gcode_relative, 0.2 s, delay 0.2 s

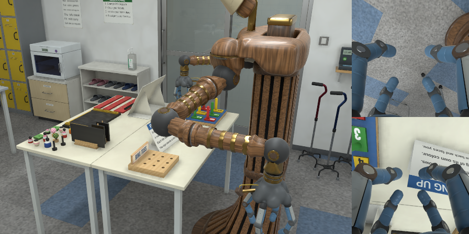R 548 -402 991, 0 -1 -100, 60 80 -1, 49, tips 0 -34 179, 34 0 179, 0 35 179, -35 0 179. L -225 737 996, 0 0 -100, 97 -23 -1, 80, tips 0 49 179, 49 0 179, 0 -50 179, -50 0 179. Base. Camera -312 1719 1755, 37 -85 -37, -92 -40 1

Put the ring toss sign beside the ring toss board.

T1 G91 G1 X4.9 Y54.1 Z-0.1 A-0.1 B0.3 C-0.5 S49.6
T2 G91 G1 X0.0 Y0.0 Z0.0 A0.0 B0.0 C0.0 S79.5
